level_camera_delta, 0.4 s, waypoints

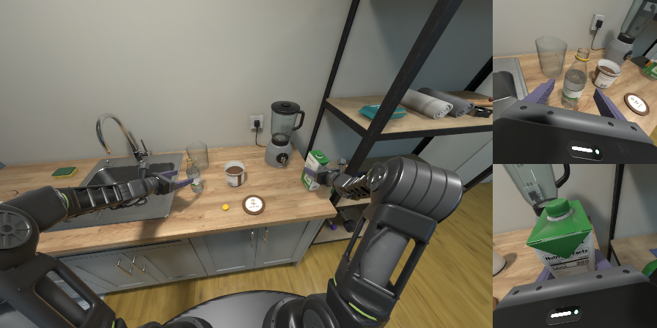R 337 574 618, -22 43 88, 97 0 24, 59. L -295 547 534, 44 47 77, 87 0 -50, 91. Camera 698, 0 66 75, 100 0 0

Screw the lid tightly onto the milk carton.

R522519511500514500490 L501500500501500500500
